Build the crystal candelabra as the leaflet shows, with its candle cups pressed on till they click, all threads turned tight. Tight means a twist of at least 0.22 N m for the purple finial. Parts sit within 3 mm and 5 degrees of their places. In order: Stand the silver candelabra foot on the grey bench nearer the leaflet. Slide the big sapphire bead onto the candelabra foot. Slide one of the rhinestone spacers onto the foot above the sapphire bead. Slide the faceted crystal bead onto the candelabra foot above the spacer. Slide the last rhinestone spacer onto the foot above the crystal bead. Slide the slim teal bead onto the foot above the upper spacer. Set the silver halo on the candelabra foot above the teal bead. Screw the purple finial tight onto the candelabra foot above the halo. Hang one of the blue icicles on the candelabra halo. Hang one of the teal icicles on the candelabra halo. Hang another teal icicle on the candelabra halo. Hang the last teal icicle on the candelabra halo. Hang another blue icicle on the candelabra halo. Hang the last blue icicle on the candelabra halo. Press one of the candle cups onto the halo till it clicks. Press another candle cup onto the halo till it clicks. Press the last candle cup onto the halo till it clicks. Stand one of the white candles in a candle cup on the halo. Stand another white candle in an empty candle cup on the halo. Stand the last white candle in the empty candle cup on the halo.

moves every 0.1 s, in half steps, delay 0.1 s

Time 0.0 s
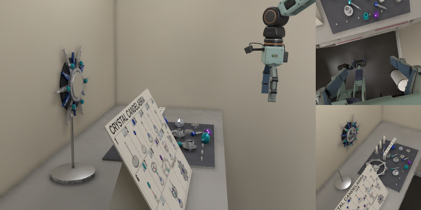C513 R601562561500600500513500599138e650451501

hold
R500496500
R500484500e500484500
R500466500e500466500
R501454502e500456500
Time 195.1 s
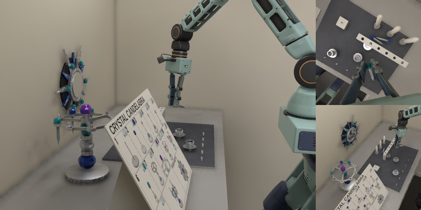C513 R519576606490599492438500578018e577460557

R472414443480488522500
R473416442479486520500
R472416440479486520500
R469418437479486520500
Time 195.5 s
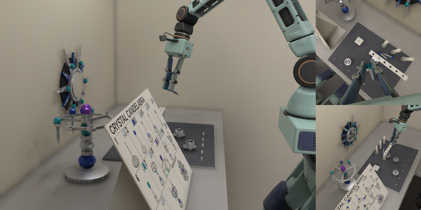C513 R512557593475594476431500572018e587454554

R468436431478484518500
R462456421475482518500
R460478413475480518500
R456492405477478517500
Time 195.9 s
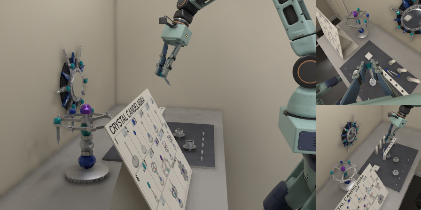C513 R505542577466584458422500563018e591452553

R456498401477478517500
R455500399474478516500
R457500403474480514500
R454500402474480514500
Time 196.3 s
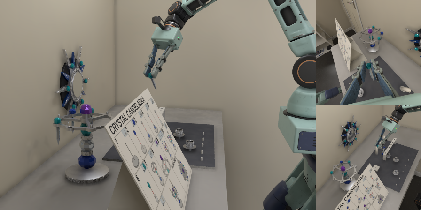C513 R495541556465571438413500549018e586454555

R455502399473480512500
R456504401473482510500e447536508
R455510404473482510500
R458514405473482510500
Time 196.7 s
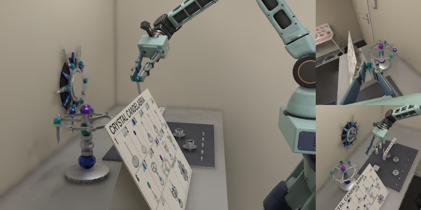C513 R485541533471553421406500535018e576461558

R457516403472484508500
R457518403472484508500
R457518407472486508500
R461518414473488505500
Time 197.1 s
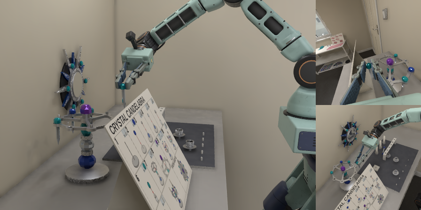C513 R475544512480535408402500521018e562474560

R471512438481492503500
R483508459489494501500
R492502481494498501500
R498502496498500501500
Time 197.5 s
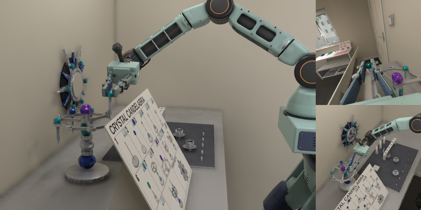C513 R469547497487520403401500513018e552487560

hold
hold
R500502500
R500506500
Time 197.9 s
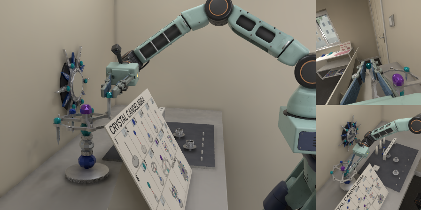C513 R468548497487519403401500513018e552487560

R500514500
R500518500
R500524500
R500530500
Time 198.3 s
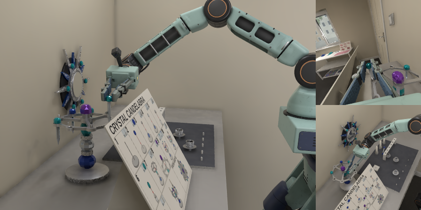C513 R468551497487519403401500513018e551489560

R500544500e486520496
R500556500
R500556500
R499548503
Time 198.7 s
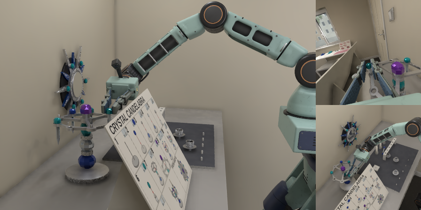C513 R469561497487519403401500513018e548494560

R499530503
R500514500
hold
R500500500
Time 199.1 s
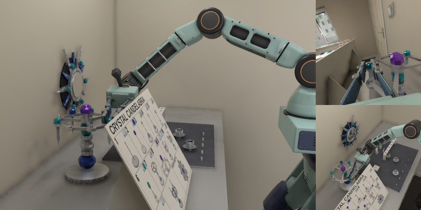C513 R469567497487519403401500513018e546499561

R500500500
hold
R500500500500500500517
hold
R500498500
R500490500
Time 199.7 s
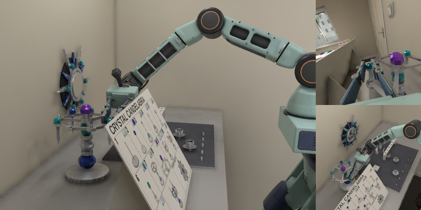C513 R469567497487519403401500513025e546499561

R501480502
R501470515505502502500
R505466534511504503500
R510474561518508504500
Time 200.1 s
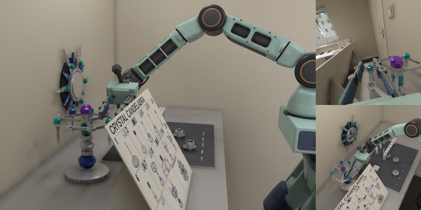C513 R469563498486521403401499514035e548495561

R513486584525512505497
R513494597530512505500
R514500603531512504500
R514504603532510501500e534456495
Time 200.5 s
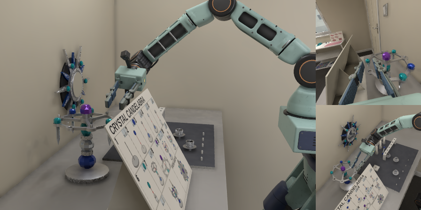C513 R471559516477537410403492521032e557482563

R514502603531510499500e532462492
R514502603531510499500e529468496
R515502605531510499497
R514502603532510496500
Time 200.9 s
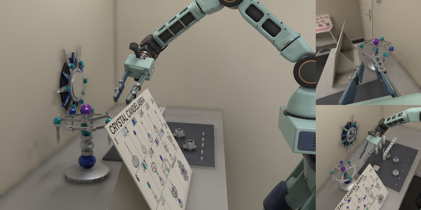C513 R475559539470557423405486527032e564473563

R514502603531510495500
R515502605532510492500
R515502605531508490500
R515502605528506489500
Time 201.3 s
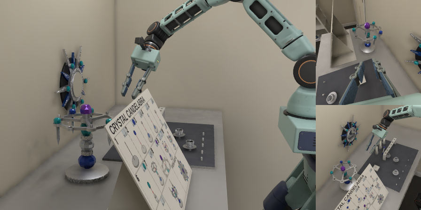C513 R478560562467574442406483531029e569469562

R515504605528506489500
R515512605529508487500e486512499
R516522598528506485500e478520501
R515534596526504484500e472530508
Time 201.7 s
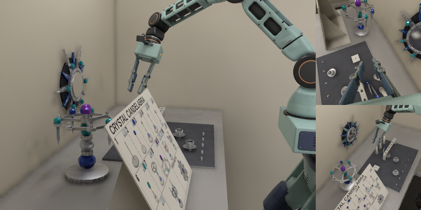C513 R482561586472588461407484532029e568470563

R516542598526504484500
R514546594525502482500
R513546593524502481500
R513548593521502480500
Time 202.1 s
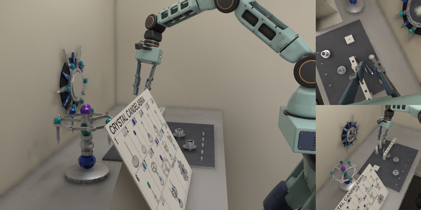C513 R486569607483596479406490531029e561478566

R514548586519502481500
R511550562515500485500
R506552537510500493500
R501554515505500497500
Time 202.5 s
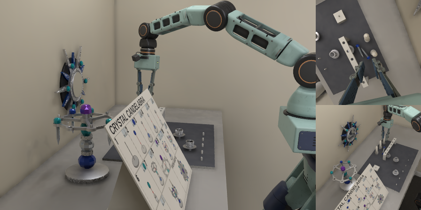C513 R488579625497600492405500531029e555493572

R499558503
R497558495
R499554494
R498540496
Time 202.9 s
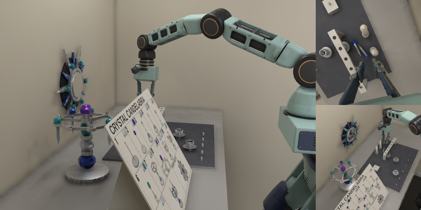C513 R489592627499600494405501531029e552499574

R499524498
R499512498
hold
hold
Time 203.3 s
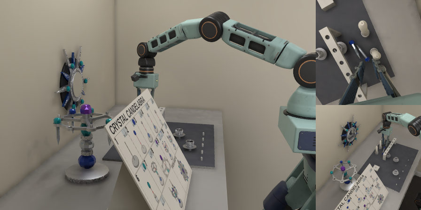C513 R488598626498600494405500531029e551501574

hold
R502510499499504498500
R501522497498508496500
R501532497497508495500
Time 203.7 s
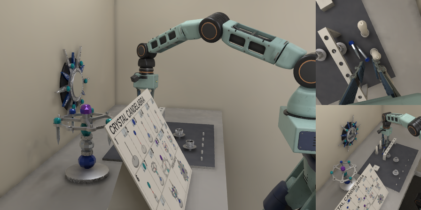C513 R489600626499600494406501533029e551502574

R501536497498506496500
R502530499
R499518498
hold
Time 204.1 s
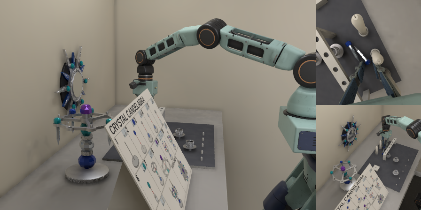C513 R489606625501600492407504537029e550507575

R500502500
R500500500500500500484
R500500500
hold
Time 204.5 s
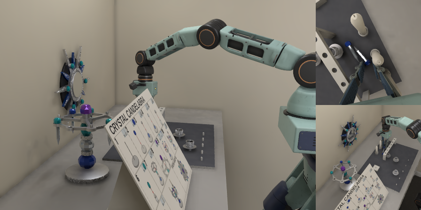C513 R488607625501600492407504537025e550508575

hold
hold
R500500500500500500492
R500498500
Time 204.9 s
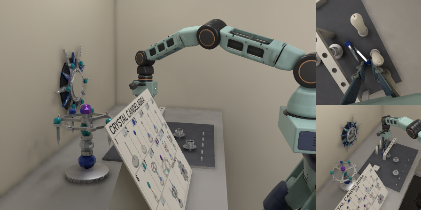C513 R489607625501600492407504537020e550508575

R500486500e497496495
R499470503e502488490
R500448504
R501430506
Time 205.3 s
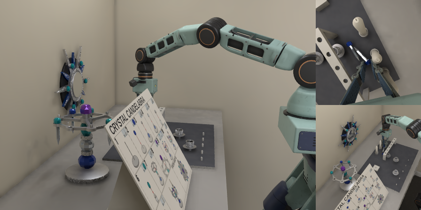C513 R488602625501600493407503537020e550506574

R501424506
R498426505
R498440505
R500458504
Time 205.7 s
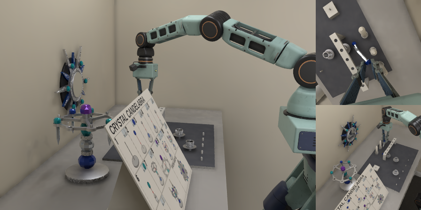C513 R488586627501600493407503537020e552500574

R501480502
R500492500
hold
hold
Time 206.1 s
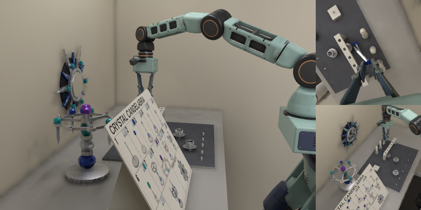C513 R488582627501600492407504537020e553499575

R514502504500506500500
R532502508500512500500
R557498517502520499500
R577498525502526499500
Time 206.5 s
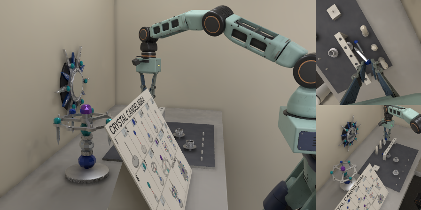C513 R493582629500600493410504543020e554496574

R587498526502530499500
R592500528502534499500e527450488
R589504527502534499500
R587510526501534497500
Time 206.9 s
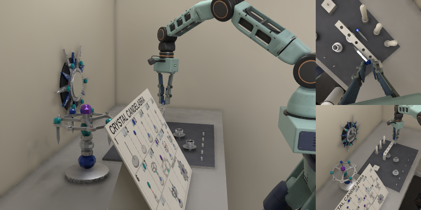C513 R512582634498600494422503563020e561483572

R581526525501532497500
R576544523502532499500
R566558521502532499500
R558564519502528499500
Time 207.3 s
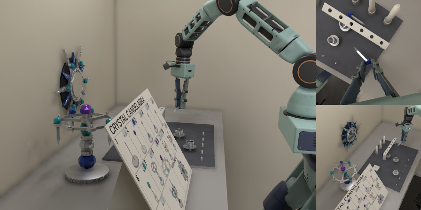C513 R530589640498600496441502581020e566478572

R541564512502520499500
R524556507502512499500
R513546502
R503532501500502500500
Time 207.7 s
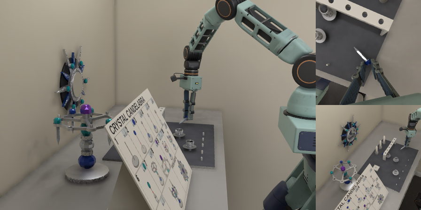C513 R538603642498600497452502588020e566482577

R500520500
R498510501
hold
hold
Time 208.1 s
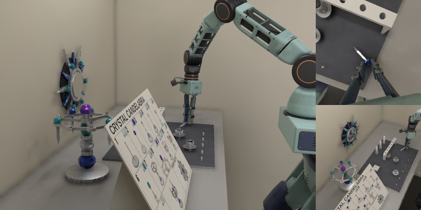C513 R538606642498600496453502588020e565484578

R500502500500500500517
R499500498
R500494500e496498493
R500482500
R502470504496498502500
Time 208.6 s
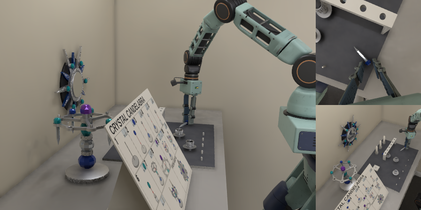C513 R538606642498600496453502588037e565484578

R503464505493496504500
R506474508487492509500
R506488508482486514500
R507496512479484516500
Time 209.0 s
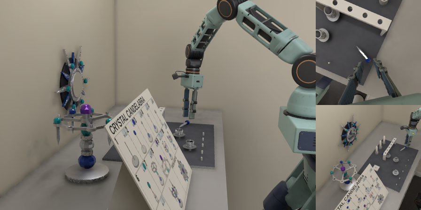C513 R539599643494599491449505586037e568482580

R506500511478484518497
R506502511479484520500
R507502512477484521500
R507502512477486521500
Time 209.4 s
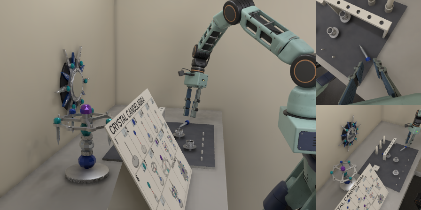C513 R540599645483595474438511578034e576487592

R508502511480486522500
R506502511483486523500
R506502511482486526500
R506502511482488526500
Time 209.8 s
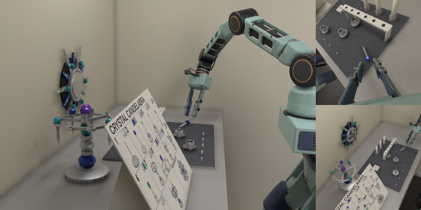C513 R541599648472586457428511568034e584498604

R507502512484488525500
R506502511484488525500
R506502511485490524500
R504500507490494519500
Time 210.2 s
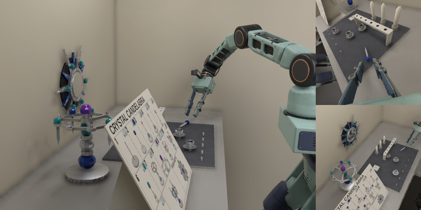C513 R543600650462573443420505560034e592513613

R502500504493498513500
R501500502497498506500
hold
hold
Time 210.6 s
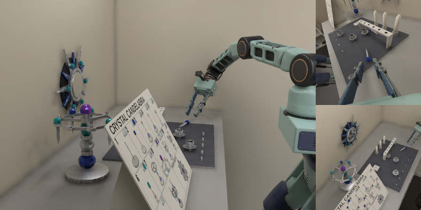C513 R544600651457565438418500557034e596522616

hold
R494510492
R488520482497500499500
R480526472
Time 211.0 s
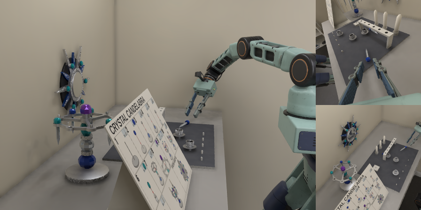C513 R543601650457565438417500556034e596522616

R479530468
R483522477
R492514489
R497506495
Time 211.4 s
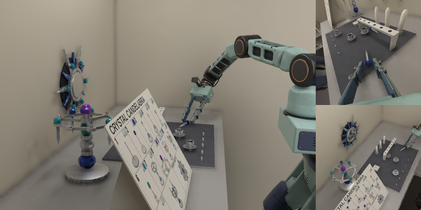C513 R539606645457565437417501556034e593520615

hold
hold
R500500500498500501479
hold
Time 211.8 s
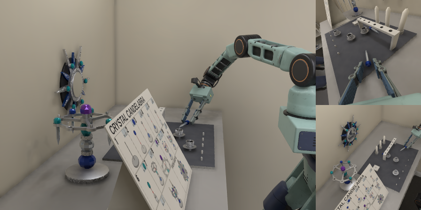C513 R538607644457565437417501556034e592520615

hold
R500500500
hold
hold
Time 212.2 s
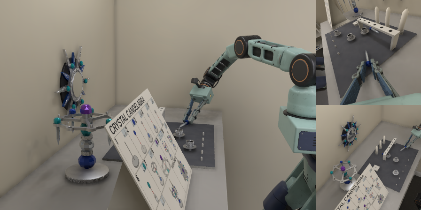C513 R538607644457564436417501556018e593521615

R500498500500500500494
R500490500
R500480500
R500466500
R500456500e495466491
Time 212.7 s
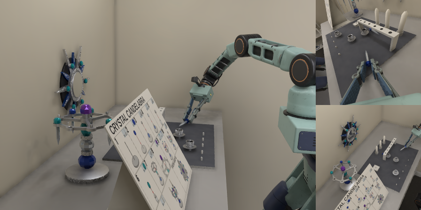C513 R538605644457564437418501557018e593519615

R500456500e494468489
R499470498
R500486500
hold
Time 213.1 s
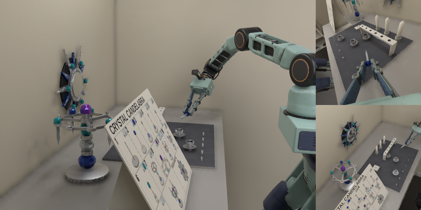C513 R538596644457564437418501557018e592513613

hold
hold
R495486491504498500500
R490470481509494500500
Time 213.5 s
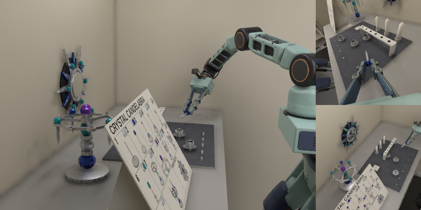C513 R538596644457564436417501556018e592513613

R482446466514490501500
R476430456517486502500
R473418449522482502500
R468412445522480504500
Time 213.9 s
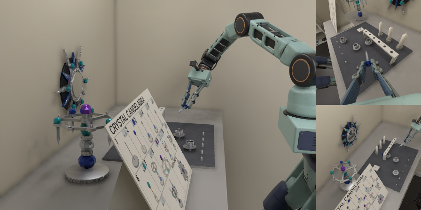C513 R535585638460570440414494551018e590496606

R470412444522480504500
R470410444522480504500
R469410446522480502500
R469410446520480503500
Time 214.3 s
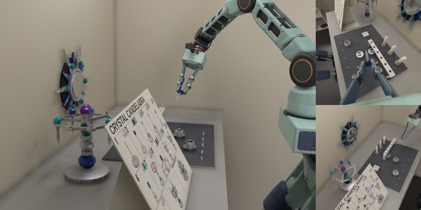C513 R528566625466579449408484536018e588474590

R468412445521480505500e503442426
R468412445522480507500
R468414445521478505500
R467418443521478505500
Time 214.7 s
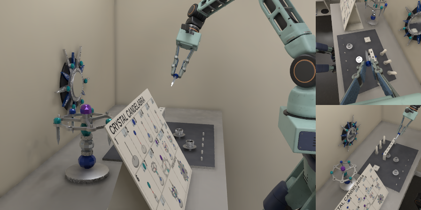C513 R521546613470586458405476518018e590461574

R462436434521476505500
R458458425521474505500
R452480419520472508500
R451496413520470508500
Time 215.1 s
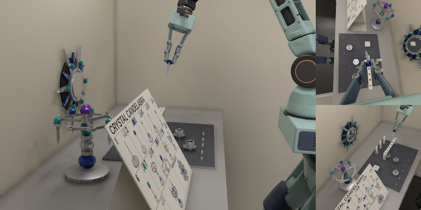C513 R513532599474591468404471496018e592453561

R450500411520470508500
R447500410520470508500
R446500408518470508500
R446500407519470510500
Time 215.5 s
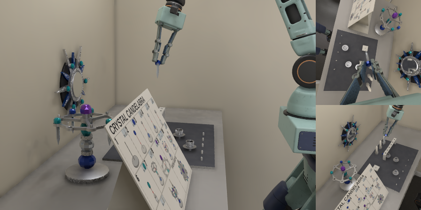C513 R501531579476594476410469469018e593451551

R448500407519472510500
R447500406519472510500
R446500407519470510500
R446500407519472510500
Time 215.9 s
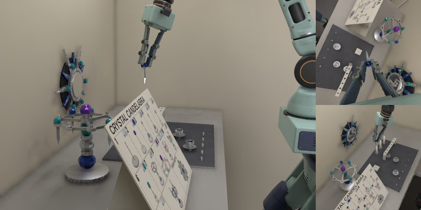C513 R489531559474595485422470445018e591450544

R446500407518472513500
R446500407518472513500
R446500407518474513500
R446500407518474513500
